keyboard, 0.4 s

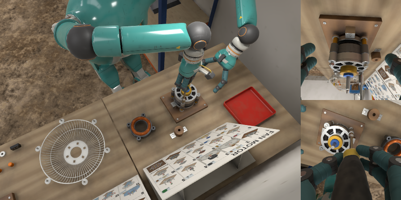R 113 678 427, 0 100 0, -64 0 -77, 15, tips 0 -17 145, 12 15 146, -12 16 146. L 223 804 526, -50 82 -28, 48 -1 -88, 105, tips 0 61 146, 12 -60 147, -12 -61 147. Base. Camera 930, -2 88 47, 100 3 0

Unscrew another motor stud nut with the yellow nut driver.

R> r1 e2 x15
